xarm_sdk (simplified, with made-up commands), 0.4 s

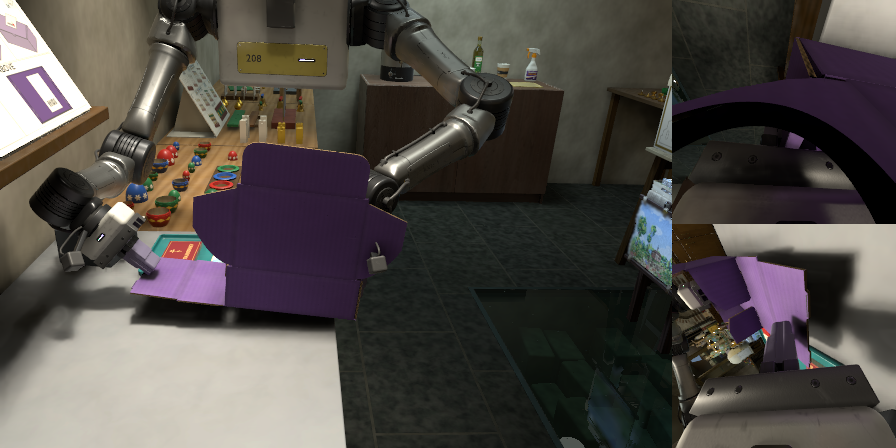R 582 -161 902, -4 75 -66, 4 -66 -75, 0. L 564 190 868, 0 -10 -100, 5 -99 10, 9. Base. Camera 1422 180 1340, -92 -3 -38, -4 100 4
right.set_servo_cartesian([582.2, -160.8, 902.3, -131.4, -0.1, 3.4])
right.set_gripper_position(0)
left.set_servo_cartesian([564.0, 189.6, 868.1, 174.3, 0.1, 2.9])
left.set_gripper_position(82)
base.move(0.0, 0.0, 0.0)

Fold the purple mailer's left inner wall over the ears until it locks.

right.set_servo_cartesian([584.6, -213.3, 867.6, -135.2, 0.0, 3.1])
left.set_servo_cartesian([564.4, 189.0, 868.0, 174.1, 0.1, 3.0])
left.set_gripper_position(0)
